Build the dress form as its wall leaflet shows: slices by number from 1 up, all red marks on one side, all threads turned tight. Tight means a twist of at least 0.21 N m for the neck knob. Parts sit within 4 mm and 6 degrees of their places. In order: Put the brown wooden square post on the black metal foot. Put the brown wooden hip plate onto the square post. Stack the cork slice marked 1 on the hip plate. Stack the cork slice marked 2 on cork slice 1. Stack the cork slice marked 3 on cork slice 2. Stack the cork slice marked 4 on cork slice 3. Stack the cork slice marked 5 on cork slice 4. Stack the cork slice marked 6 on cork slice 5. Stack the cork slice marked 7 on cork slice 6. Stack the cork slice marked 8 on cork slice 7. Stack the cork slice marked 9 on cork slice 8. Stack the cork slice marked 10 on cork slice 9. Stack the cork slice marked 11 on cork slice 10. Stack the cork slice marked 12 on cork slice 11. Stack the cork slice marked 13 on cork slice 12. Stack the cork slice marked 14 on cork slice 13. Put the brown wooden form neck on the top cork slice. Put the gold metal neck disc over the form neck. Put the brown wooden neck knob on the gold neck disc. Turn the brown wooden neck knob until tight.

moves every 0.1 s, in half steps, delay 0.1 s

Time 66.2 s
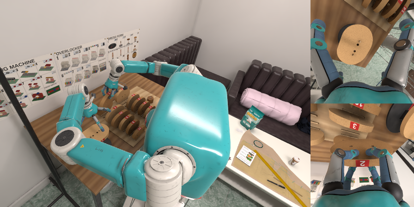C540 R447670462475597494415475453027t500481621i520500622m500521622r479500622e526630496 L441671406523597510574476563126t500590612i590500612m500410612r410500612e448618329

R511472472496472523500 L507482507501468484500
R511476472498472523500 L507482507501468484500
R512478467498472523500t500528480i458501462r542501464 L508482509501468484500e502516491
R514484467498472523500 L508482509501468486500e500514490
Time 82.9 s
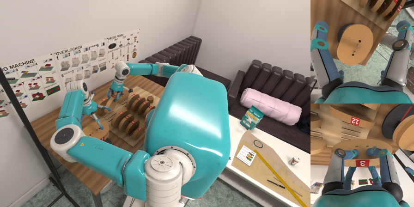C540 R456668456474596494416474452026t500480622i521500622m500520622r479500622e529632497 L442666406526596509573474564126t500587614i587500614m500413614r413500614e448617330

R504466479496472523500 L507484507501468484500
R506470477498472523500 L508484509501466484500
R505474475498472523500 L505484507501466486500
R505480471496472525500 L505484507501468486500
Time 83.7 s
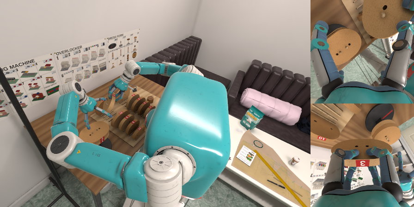C540 R457659445450583475455450426026t500480622i521500622m500520622r479500622e540633500 L444660409538589526528462588126t500587614i587500614m500413614r413500614e446620325

R504500465498472523500 L507484507501470486500
R505502462496472525500 L505484507500474488500
R505502462496472525500 L505488505500478490500
R504502465498472523500 L505490503501484494500
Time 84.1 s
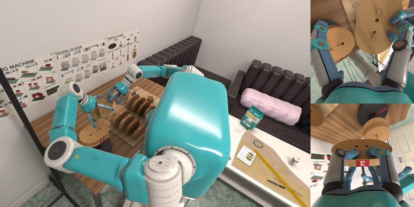C540 R457659436443572460485443419026t500480622i521500622m500520622r479500622e544637499 L445657412541583537499460591126t500587614i587500614m500413614r413500614e446621323

R504502465498474523500 L504494501501492496500
R504502467498476521500
R505502473497478519500
R502500479499484514500
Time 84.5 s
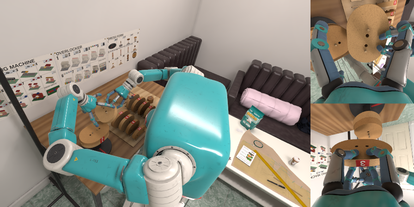C540 R457660428441561447511442420026t500480622i521500622m500520622r479500622e546640498 L446656412541582541490459591126t500587614i587500614m500413614r413500614e446623321

R502498489499492506500
hold
hold
L512512508502502502500
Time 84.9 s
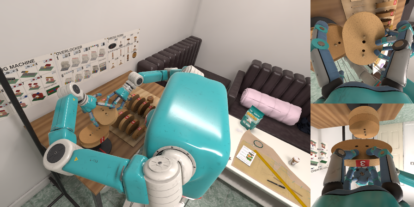C540 R458660425442557442521442421026t500480622i521500622m500520622r479500622e546641498 L446656412541582541491459591126t500587614i587500614m500413614r413500614e446622321

Rt500531478i456501461m501457461r541501463 L521526514504504499500
Ri456501461m501457461r541501463 L524534518504502499500
Ri456501461m501457461r541501463 L521532516504502499500
Ri456501461m501457461r541501463 L517526515
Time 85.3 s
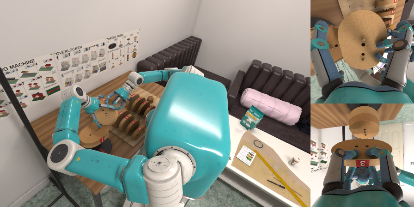C540 R458660425442557442521442421026t500480622i521500622m500520622r479500622e546641498 L449660415542581542492458590126t500587614i587500614m500413614r413500614e447626323

Ri456501461m501457461r541501463 L514520512
Ri456501461m501457461r541501463
Ri456501461m502457461r541501463 L504502501
Ri456501461m502457461r541501463 L502498500
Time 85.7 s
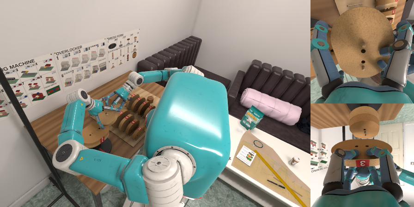C540 R458660425442557442521442421026t500480622i521500622m500520622r479500622e546641498 L452666418542580542493456590126t500587614i587500614m500413614r413500614e449628325

Ri456501461m502457461r541501463
Ri456501461m502457461r541501463 Lt500495504i496500503m500504503r506500504
Ri456501461m502457461r541501463 Lt500494504m500505503
Ri456501461m502457461r541501463 L502498500t500493504i495500503m500505503r506500504
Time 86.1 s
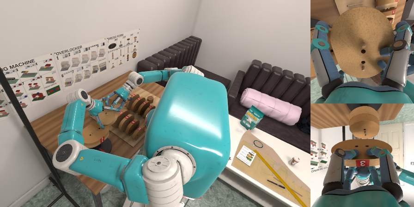C540 R458660425442557442521442421026t500480622i521500622m500520622r479500622e546641498 L452666418542580542493456590126t500585616i585500615m500415615r415500616e449628325

Ri456501461m502457461r541501463 Lt500494503i495500503m500505503r506500503
Ri456501461m502457461r541501463 Li496500503r506500503
Ri456501461m502457461r541501463 L502498500t500502499i496500503m500503503r505500503
Ri456501461m502457461r541501463 Li501500499m500503502
